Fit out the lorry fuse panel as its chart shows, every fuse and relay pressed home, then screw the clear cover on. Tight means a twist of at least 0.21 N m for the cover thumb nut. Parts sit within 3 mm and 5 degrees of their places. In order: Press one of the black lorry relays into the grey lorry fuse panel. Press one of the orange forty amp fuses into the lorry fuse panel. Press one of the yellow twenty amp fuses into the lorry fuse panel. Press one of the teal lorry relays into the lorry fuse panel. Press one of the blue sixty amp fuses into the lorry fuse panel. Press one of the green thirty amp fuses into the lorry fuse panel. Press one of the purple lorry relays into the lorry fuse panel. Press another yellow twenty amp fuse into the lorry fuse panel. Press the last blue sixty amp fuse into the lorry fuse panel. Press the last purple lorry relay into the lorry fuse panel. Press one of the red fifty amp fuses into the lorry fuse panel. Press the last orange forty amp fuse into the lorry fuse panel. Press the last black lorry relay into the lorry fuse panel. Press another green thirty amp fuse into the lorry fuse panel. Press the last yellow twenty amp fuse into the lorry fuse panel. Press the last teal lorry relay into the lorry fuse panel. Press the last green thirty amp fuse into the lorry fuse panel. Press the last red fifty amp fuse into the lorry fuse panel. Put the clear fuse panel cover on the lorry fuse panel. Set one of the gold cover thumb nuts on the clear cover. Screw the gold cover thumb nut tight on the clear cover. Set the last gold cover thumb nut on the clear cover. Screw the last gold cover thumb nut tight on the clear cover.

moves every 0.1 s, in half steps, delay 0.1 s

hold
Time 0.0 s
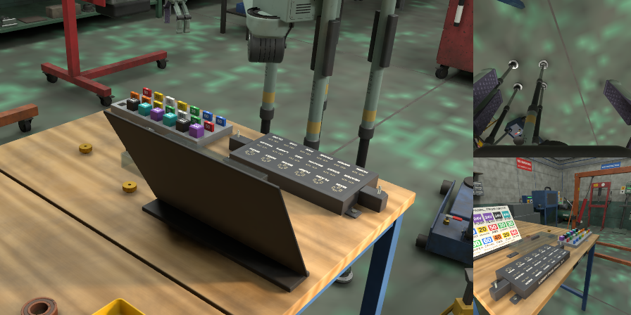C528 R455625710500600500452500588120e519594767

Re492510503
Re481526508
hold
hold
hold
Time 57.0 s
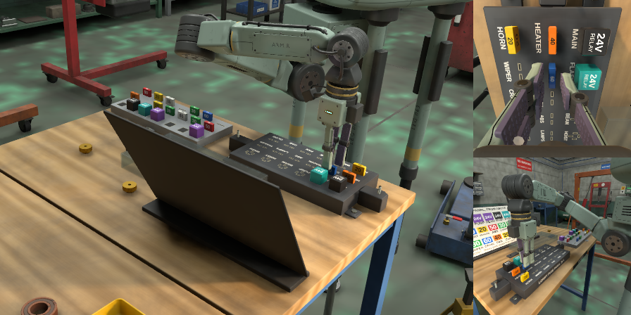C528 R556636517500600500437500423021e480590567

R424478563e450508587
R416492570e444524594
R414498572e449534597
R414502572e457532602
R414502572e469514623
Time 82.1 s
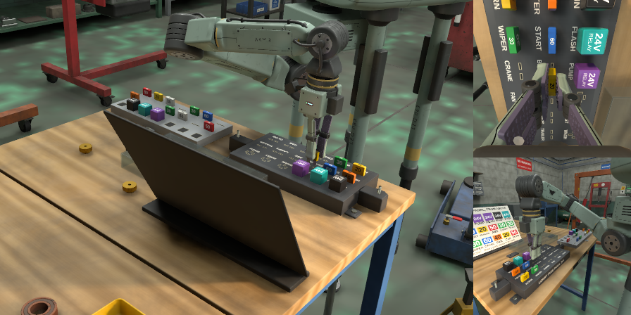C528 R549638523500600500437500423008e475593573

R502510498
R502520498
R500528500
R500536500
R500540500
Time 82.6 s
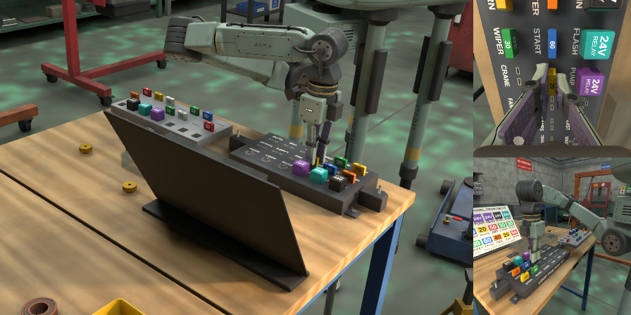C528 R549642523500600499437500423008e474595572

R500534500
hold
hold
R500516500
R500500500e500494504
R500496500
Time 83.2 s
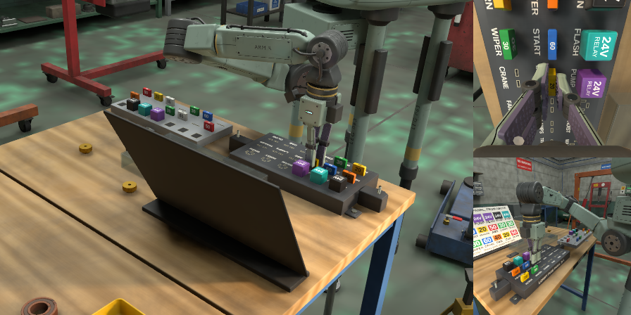C528 R549642523500600500437500423008e474595572

hold
hold
R500496500500500500513
hold
hold
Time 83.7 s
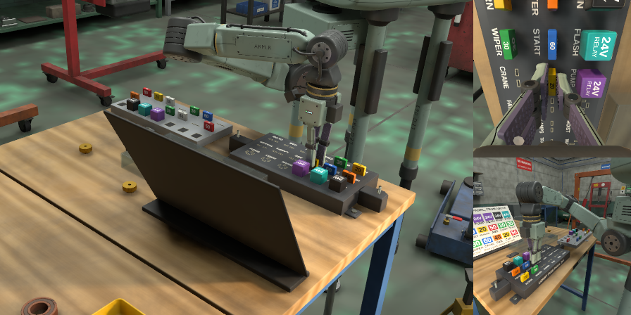C528 R549642523500600500437500423012e474595572

hold
R500500500
hold
R500492500
R500478500
R487464513
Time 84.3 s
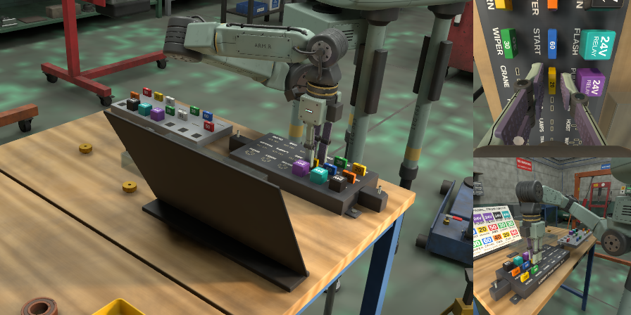C528 R549641523500600500437500423021e475594572

R465454537
R445462559
R433480575e458518592
R425496581e457530604
R423500583e467520620
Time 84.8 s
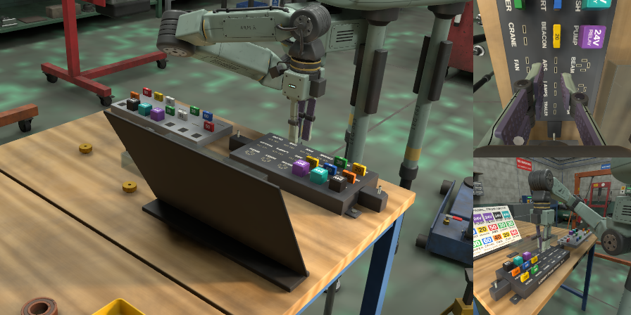C528 R536632536500600499437499423021e466597592

R423500583e480508636
R422500586e494502651
R422502586e508504654
R424502585e529494660
R424502585e549488662
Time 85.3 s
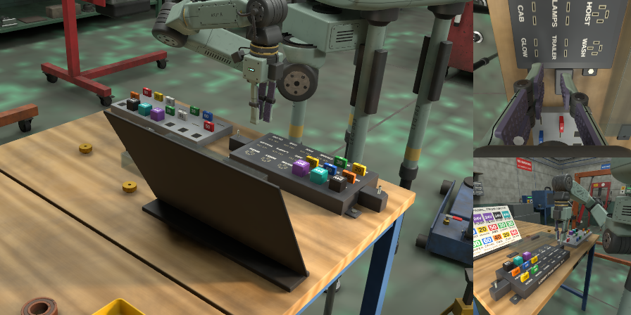C528 R516632558501600499437499423021e465599632

R422500586502502502500e565488655
R425502581e566502630
R425506579e573504616
R432514573e575500599
R445526559e563504575
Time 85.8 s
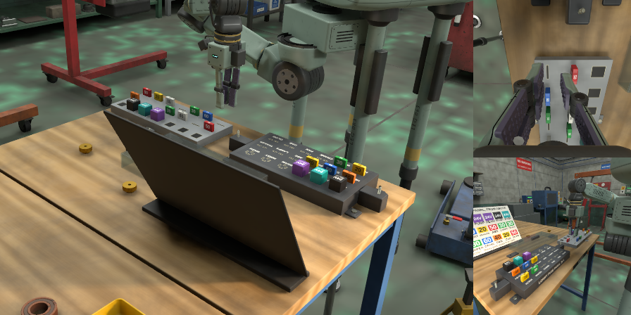C528 R495633580500600499436500423021e483599669

R465532539e544504546
R482530518e530494525
R496520504e515490509
R500510500
hold
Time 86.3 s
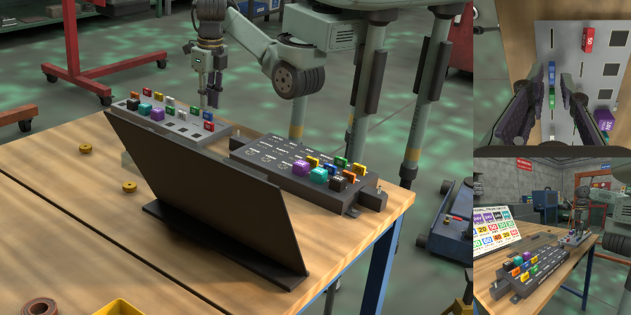C528 R489640587500600500436500423021e490599676

hold
R500516500
R500532500
R498532500
R500520500
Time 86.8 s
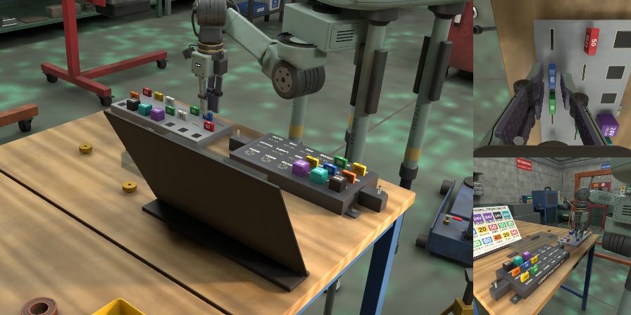C528 R488644587500600500436500423021e490602676

R500510500
hold
hold
R500500500500500500479
hold
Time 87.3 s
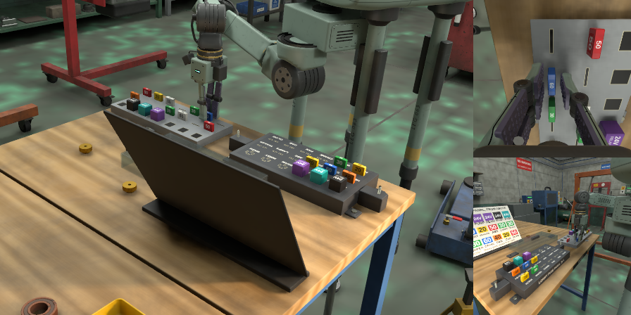C528 R488646587500600500436500423021e489602676

hold
hold
hold
hold
hold
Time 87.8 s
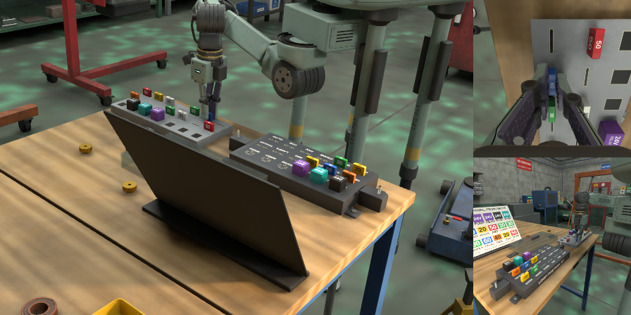C528 R488646587500600500436500423008e489602676

hold
R500496500
R500486500e506486497
R502470498
R509444491
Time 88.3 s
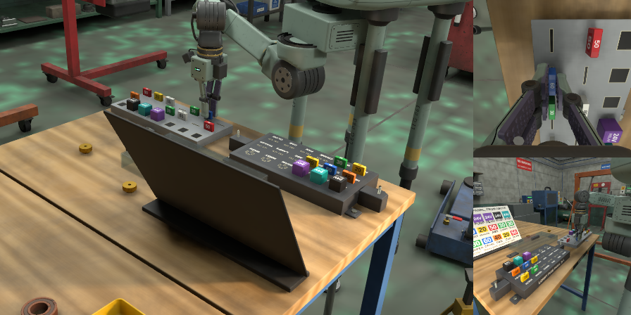C528 R488643587500600500436500423008e490600676

R522428482
R545434462e494436458
R565454446e487432441
R578476435e461456425
R582494430e441478407
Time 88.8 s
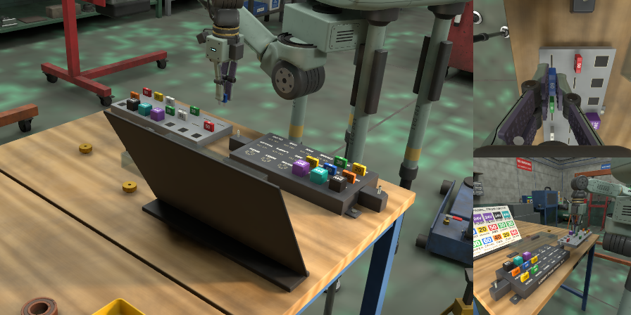C528 R502628576499600500436500423008e486586663

R582502430e432494390
R582502432e432502376
R584500430e437504359
R580500432e452506352
R584502430500498498500e465510341
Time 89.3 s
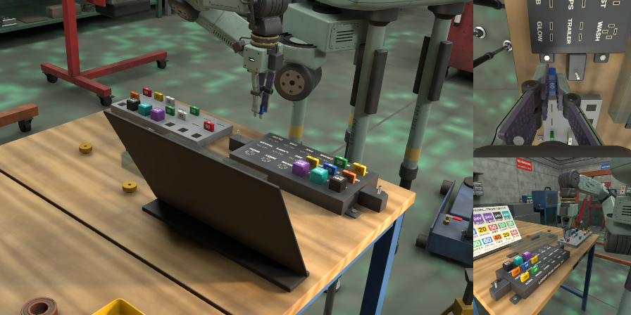C528 R524628558499600500436500423008e470585627

R582502432e481514341
R582500432e500506349
R580502432e515504360
R580506432e526510363
R576512435e533512378
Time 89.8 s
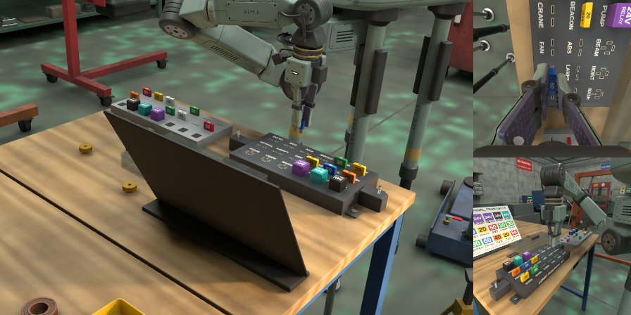C528 R547629540500600501437501423008e472586587

R559528448e530508415
R539540466e517522440
R518538482498500498500e500536462
R505528493e494534478
R500514500e493520493
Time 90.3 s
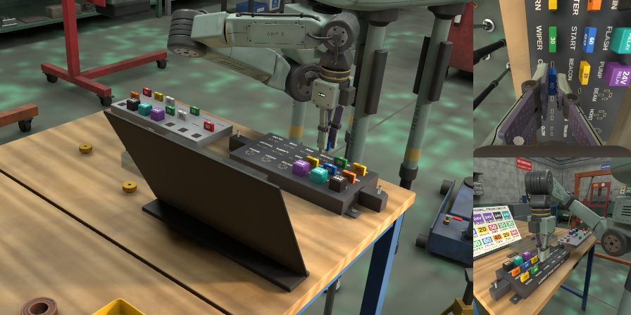C528 R556637532500600500437501423008e476592571

hold
hold
hold
R498504500
R498510500
R500520500
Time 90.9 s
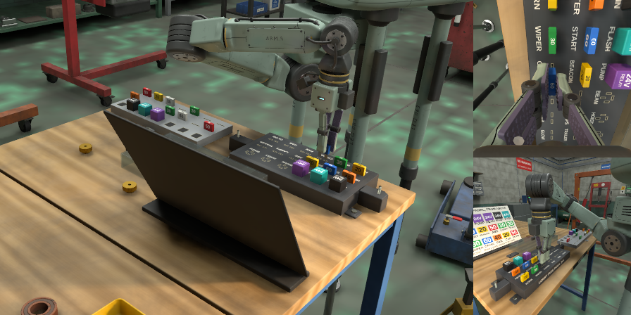C528 R556639532500600500437500423008e476594571

R500528500
R500536500
R500540500
R500536500
hold
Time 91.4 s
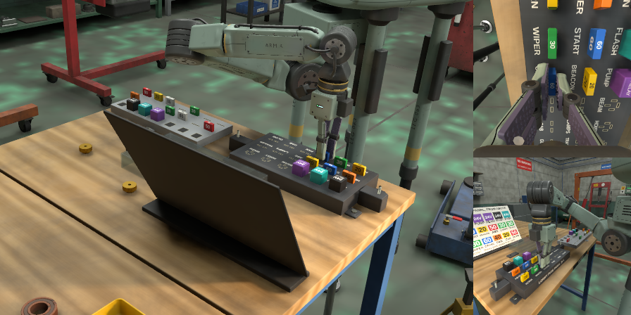C528 R556643532500600499437500423008e475596570

hold
R498514500
R498500500
R498496500
hold
R500496500
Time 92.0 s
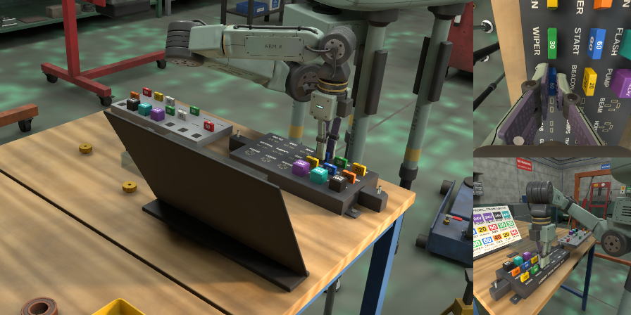C528 R556643532501600500437500423008e475596570

hold
R500496500500500500513
hold
hold
hold
hold
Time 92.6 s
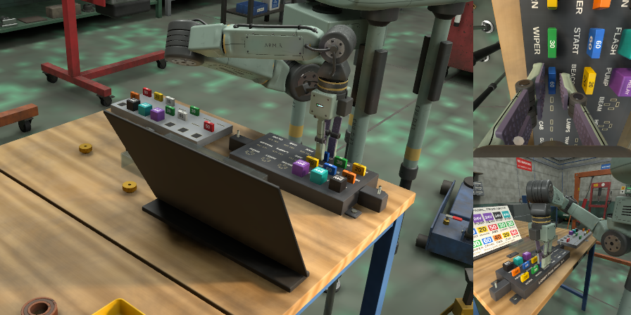C528 R556642532501600500437500423021e475596570

hold
R500498500
R500484500
R494470503e503482510
R471458517
R443456531
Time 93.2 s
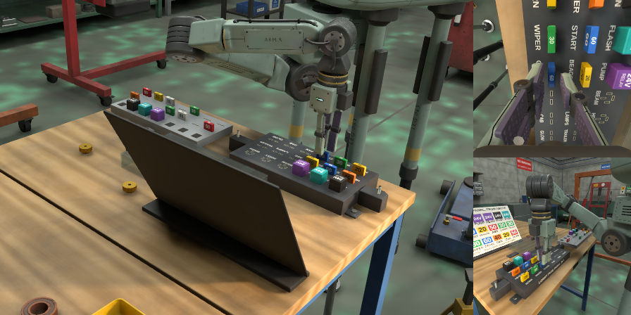C528 R554636533500600500437500423021e474594573

R418470544
R406488551500500502518e453524603
R402498553e461510626
R402500553e472506635
R399500554e487498646
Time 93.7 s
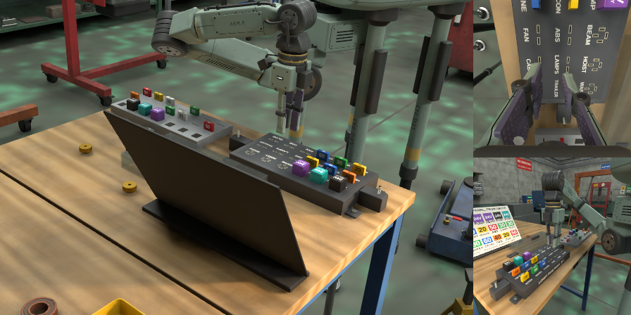C528 R529632546500600499437500423032e463598602

R400502553e504490648
R402500553e515494639
R402500553e522502627
R400500553e531502616
R399502554e540496609
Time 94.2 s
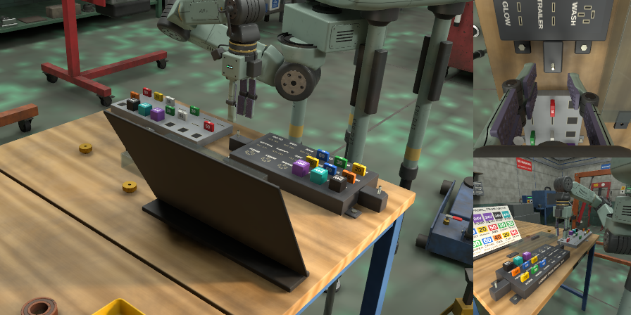C528 R502632560501600499437500423039e467599639

R400500553e545492594
R400500553502502502500e546488584
R402500551e538496567
R402502551e539492557
R400504551e532500545
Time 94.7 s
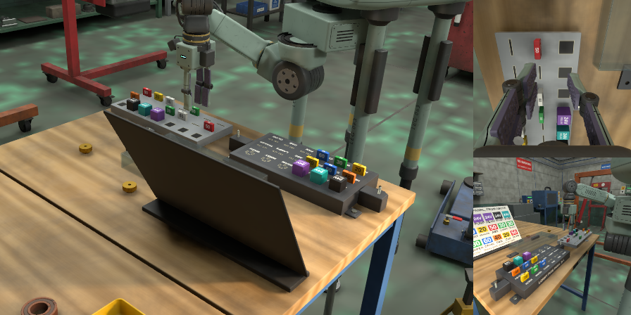C528 R476632574501600500436501423039e478597661

R404504551e529496535
R416514544e527492530
R433522534e516500519
R463526517e503512510
R486524503e498512504
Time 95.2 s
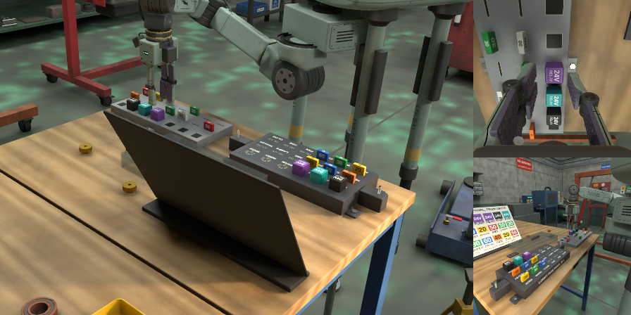C528 R456636584501600500436501423039e483598667

R498516498
hold
hold
hold
R500522500
R500540500
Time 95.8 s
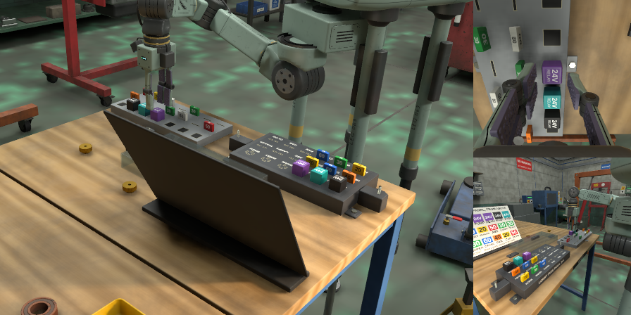C528 R456639584500600500436500423039e482600668

R500538500
R500524500
hold
R500502500
hold
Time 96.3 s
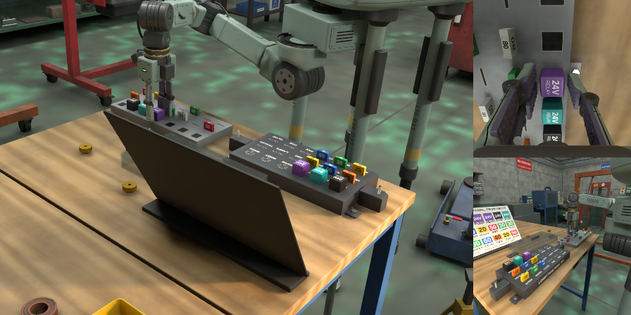C528 R456646584500600500436500423039e482604669

R500500500500500500461
hold
hold
hold
hold
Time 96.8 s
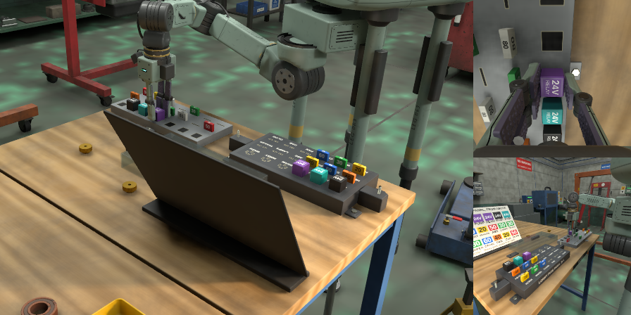C528 R456646584500600500436500423027e482604669

hold
hold
hold
R500492500
R500478500e504484498
